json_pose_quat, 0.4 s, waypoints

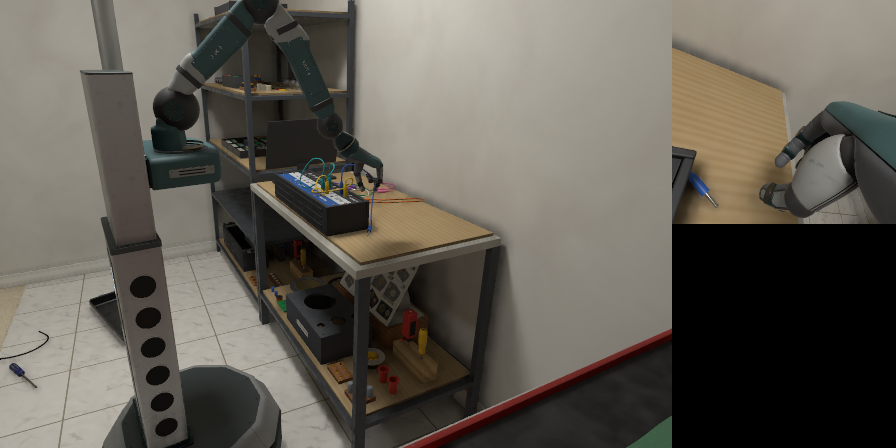R 577 -145 967, 12 13 -98, 86 -51 4, 12, tips 15 28 124, 16 65 126, 6 44 74. Base. Camera -190 -1230 1339, 48 80 -35, 86 -51 0
{"arm": {"position": [0.577, -0.145, 0.967], "rotation": [0.027, -0.864, -0.497, -0.083], "gripper": 0.012, "thumb": [0.015, 0.028, 0.124], "index": [0.016, 0.065, 0.126], "middle": [0.006, 0.044, 0.074]}, "base": [0.000, 0.000, 0.000]}

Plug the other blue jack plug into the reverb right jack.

{"arm": {"position": [0.584, -0.139, 0.953], "rotation": [0.027, -0.862, -0.500, -0.082], "index": [0.015, 0.066, 0.126]}, "base": [0.000, 0.000, -0.001]}
